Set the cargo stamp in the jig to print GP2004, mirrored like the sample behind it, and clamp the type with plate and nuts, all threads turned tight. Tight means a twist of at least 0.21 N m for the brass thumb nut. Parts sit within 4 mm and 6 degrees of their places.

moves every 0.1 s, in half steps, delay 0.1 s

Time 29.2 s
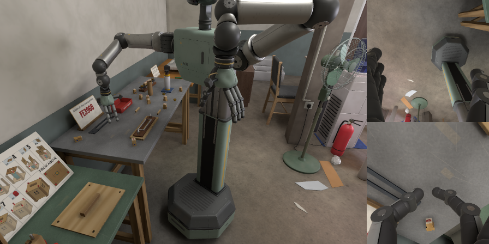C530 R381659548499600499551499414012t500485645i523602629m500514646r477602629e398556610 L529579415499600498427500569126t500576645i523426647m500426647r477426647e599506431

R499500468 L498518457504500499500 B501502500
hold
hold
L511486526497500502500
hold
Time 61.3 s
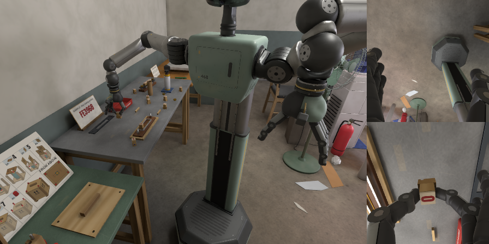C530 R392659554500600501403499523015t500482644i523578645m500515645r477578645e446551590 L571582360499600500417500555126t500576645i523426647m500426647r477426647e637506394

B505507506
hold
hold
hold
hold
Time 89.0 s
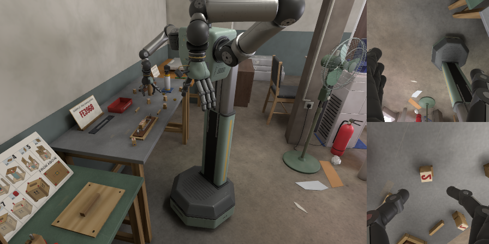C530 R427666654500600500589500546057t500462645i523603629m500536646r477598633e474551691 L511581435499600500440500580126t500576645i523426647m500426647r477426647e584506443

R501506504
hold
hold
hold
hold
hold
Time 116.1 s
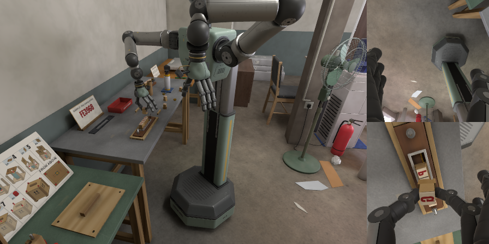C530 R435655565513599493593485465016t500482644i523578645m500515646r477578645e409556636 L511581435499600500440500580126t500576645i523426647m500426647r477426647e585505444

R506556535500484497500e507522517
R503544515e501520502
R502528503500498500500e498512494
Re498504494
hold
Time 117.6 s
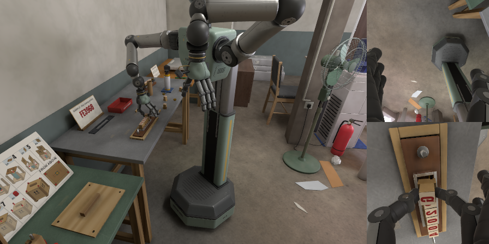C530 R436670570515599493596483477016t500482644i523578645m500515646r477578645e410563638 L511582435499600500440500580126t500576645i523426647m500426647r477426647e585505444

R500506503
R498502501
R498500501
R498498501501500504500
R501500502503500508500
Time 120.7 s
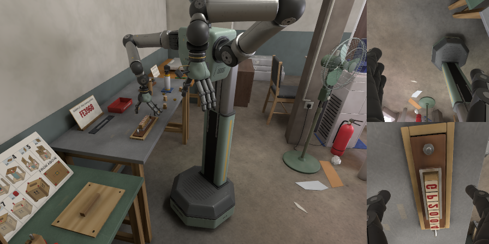C530 R434664570500600496597499477113t500434646i523603629m500564647r477601630e408560634 L511582435499600500440500580126t500576645i523426647m500426647r477426647e585505444

R380492500t500506499m500488500
R374500500t500506499m500488500e500488500
R372498501503500500500t500506499m500488497e494486485
R375498501t500508500m500488493e490490475
R376496498t500508500m500495496
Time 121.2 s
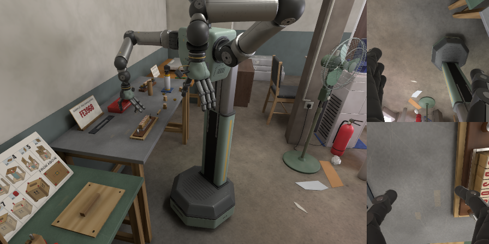C530 R403660570501600498597499476085t500444645i523603629m500546646r477601630e409555637 L510582435499600500440500580126t500576645i523426647m500426647r477426647e585506444

R377498500501502502500t500509500m500496494
R376498498t500509497m500498496
R376498498502500503500t500510493
R390510501m500499500
R417534501501500502500t500506502i500498502m500490497r500499500
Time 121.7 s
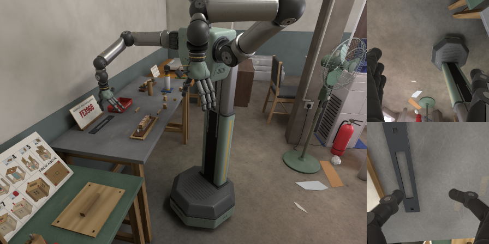C530 R368660570500600499597499476064t500456643i523603629m500537638r477601630e405555625 L511582435499600500440500580126t500576645i523426647m500426647r477426647e585506444

R451546501t500499500i500500499m500500499r500501499
R481542501t500502497m500501500
R498526504t500506497i500499501m500495499r500502498
R502510503t500500497i500502498m500502500r500503497
R504500502t500500497m500502500r500504497
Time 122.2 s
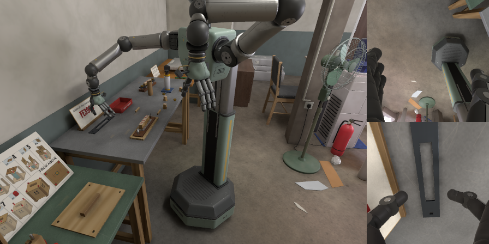C530 R355670569500600500597500476055t500462639i523599632m500535637r477600632e404561614 L511582435499600500440500580126t500576645i523426647m500426647r477426647e585506444

Ri500503497
Rt500499498i500504497
Rr500501499
Ri500503497
R503498500i500501499
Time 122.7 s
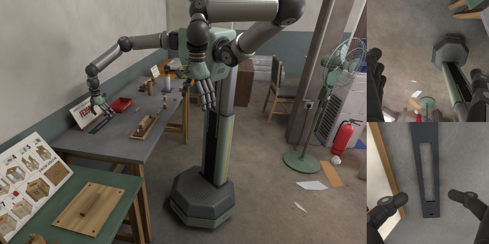C530 R356670569500600500597500476057t500462636i523602630m500536637r477603629e404561614 L511582435499600500440500580126t500576645i523426647m500426647r477426647e585506444

hold
hold
R503512500
R503528500
R503542500502502499500
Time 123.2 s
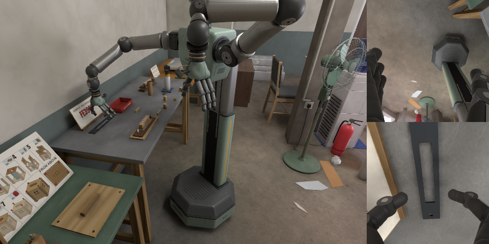C530 R356672569500600500597500476057t500462636i523603629m500536637r477603629e404562613 L511582435499600500440500580126t500576645i523426647m500426647r477426647e585506444

R503548500
R504546502e502524472
R504538502
R502528499
R503526500
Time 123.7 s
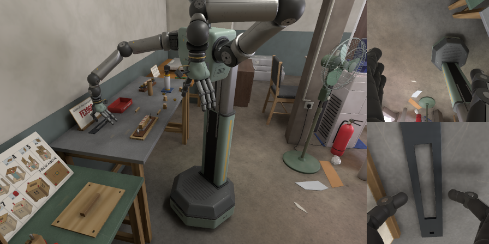C530 R356684569501600501597500475057t500462636i523603629m500536637r477602629e404568608 L511582435499600500440500580126t500576645i523426647m500426647r477426647e585506444

R501522502
R501518502
R504514502
hold
Rt500499501
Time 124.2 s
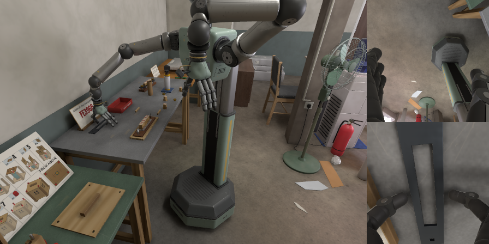C530 R356687569500600500597500475058t500462635i523603629m500537636r477602629e405572606 L511582435499600500440500580126t500576645i523426647m500426647r477426647e585506444

hold
Rt500501499m500498498
Rt500505495m500494495
Rt500505495m500494495
Rt500505496m500495496
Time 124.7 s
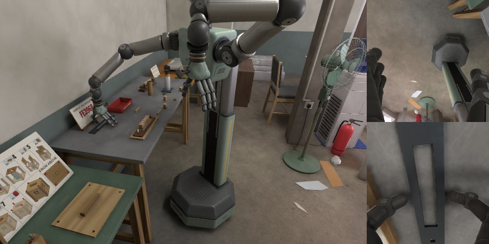C530 R356688569499600500597501475053t500463632i523603629m500534633r477602629e405572606 L511582435499600500440500580126t500576645i523426647m500426647r477426647e585506444

Rm500496498
Rm500496500
Rt500502500m500495500
Rt500501502
Rt500499502m500499500
Rt500502501i500498502m500496499r500498502
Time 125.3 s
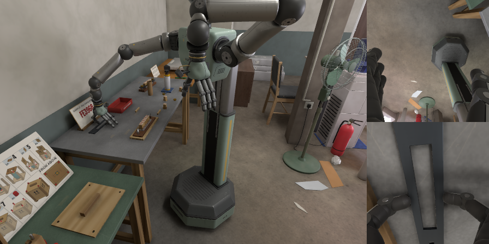C530 R356689569500600500597500475043t500467629i523603629m500528631r477602629e405572605 L511582435499600500440500580126t500576645i523426647m500426647r477426647e585506444

R501500502i500495504m500495498r500495504
Rt500503499i500494505r500494505
hold
Ri500494505m500496499r500494505
Ri500494505
R501498502t500504498i500495504m500494499
R500482503i500497502r500497502
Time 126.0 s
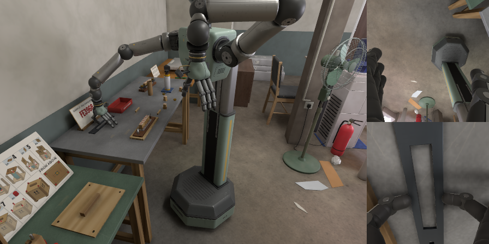C530 R356689569501600500597499475041t500468629i523598634m500527630r477598633e405572605 L511582435499600500440500580126t500576645i523426647m500426647r477426647e585506444

R501460502
R509430499t500505498i500498501m500493498r500498501
R522404496t500506498i500496503m500491497r500496503
R550398494i500494504r500494504
R582412488t500507498i500493504m500489497r500493504
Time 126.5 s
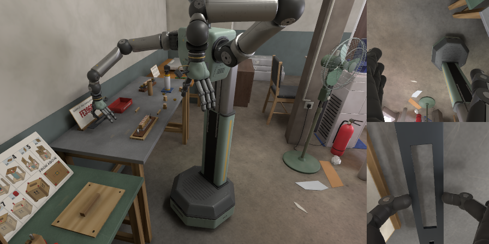C530 R358675569500600500597500475041t500468629i523593637m500527631r477593636e404563613 L510582435499600500440500580126t500576645i523426647m500426647r477426647e585506444

R607442484502498499500
R622470481t500508497i500494503m500488495r500494503e505480531
R630490478i500493504r500493504
R631498477
R631500480i500494503r500494503
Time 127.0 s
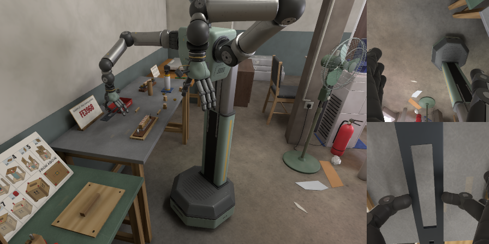C530 R386661564500600501597500476041t500468629i523584642m500527631r477584642e406555626 L511581435499600500440500580126t500576645i523426647m500426647r477426647e585505444

R631498480499498498500
R628500479
R620506482e493510456
R608514482
R588520486
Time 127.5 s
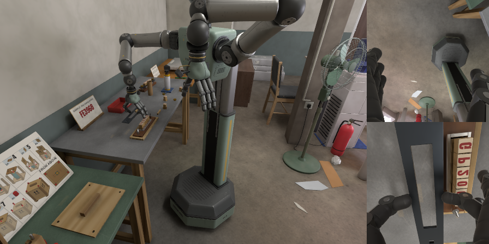C530 R421662558500600501597500476041t500468629i523578645m500527631r477579645e405558621 L511582435499600500440500580126t500576645i523426647m500426647r477426647e585505444

R556526492
R526530499
R510518503
R504504502
hold
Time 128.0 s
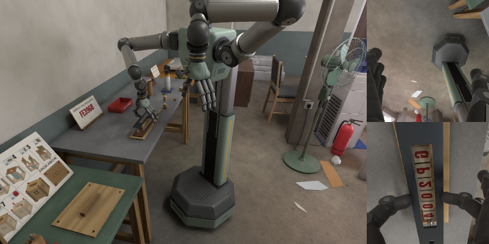C530 R434669556500600501597500476041t500468629i523578645m500526631r477579645e404564613 L511582435499600500440500580126t500576645i523426647m500426647r477426647e585506444

hold
R497502502496498488500
R494506505494498477500
R492508506493498473500
R492506506491498474500
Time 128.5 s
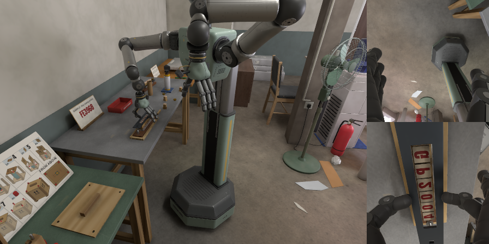C530 R434670556509600499597491477041t500468629i523578645m500526631r477579645e405564618 L511582434499600500440500580126t500576645i523426647m500426647r477426647e585506444

R495506504494498482500
R500508503
R503506500499500498500
R503504500
R503500500
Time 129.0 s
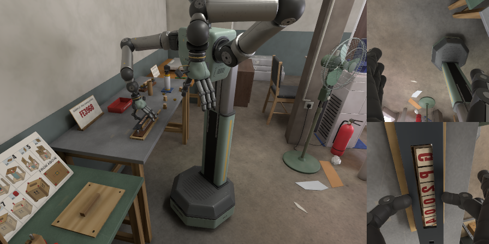C530 R433672557522597495595477479041t500468629i523578645m500526631r477579645e406565623 L511582435499600500440500580126t500576645i523426647m500426647r477426647e585506444

R506500501501500504500
R507500500501500509500
R507500500502500513500
R506500501503500518500
R503500500505500521500
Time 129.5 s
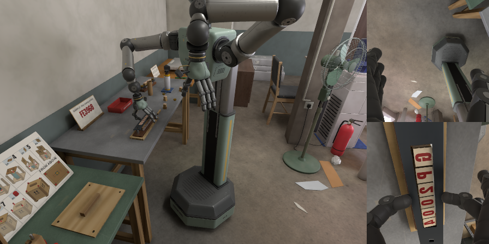C530 R434673556517599496596483479041t500468629i523578645m500526631r477579645e405566622 L511582435499600500440500580126t500576645i523426647m500426647r477426647e585506444

R503502500504500519500
R503504500503500515500
R501506502e498498477
R500506503
R500506503
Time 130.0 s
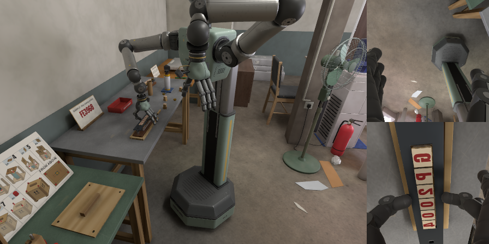C530 R434674556502600500598498478041t500468629i523578645m500526631r477579645e404566615 L511582435499600500440500580126t500576645i523426647m500426647r477426647e585505444

R501508502
hold
hold
R501498502
hold
R501500502
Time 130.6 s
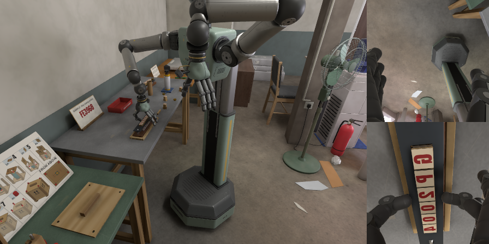C530 R434676556503600500598497478041t500468629i523578645m500526631r477579645e405567614 L511582435499600500440500580126t500576645i523426647m500426647r477426647e585505444

R501504502
R501510502498500501500
R501512502497500500500
R501512502
R501506502
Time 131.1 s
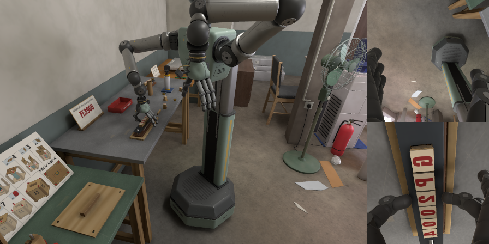C530 R434678556503600498598497478041t500468629i523578645m500526631r477579645e405568615 L511582435499600500440500580126t500576645i523426647m500426647r477426647e585505444

R502504503
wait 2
Rt500506501i500501500m500489498r500501500
Rt500497510i500507496m500501509r500507497
Rt500478517i500515491m500523517r500514492
Rt500460516i500519488m500543516r500514492
